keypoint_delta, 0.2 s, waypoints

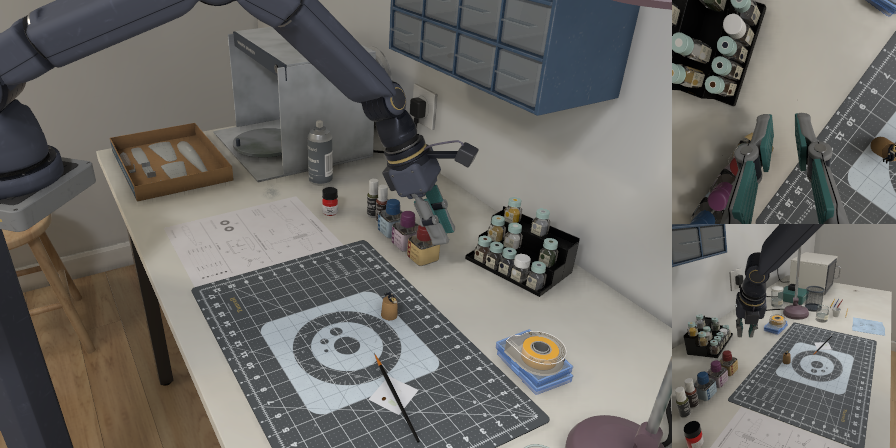R 165 512 841, 43 90 -9, -44 11 -89, 20. Camera 614, 0 51 86, 100 1 0

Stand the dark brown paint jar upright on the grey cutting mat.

R556510531486500552508504532
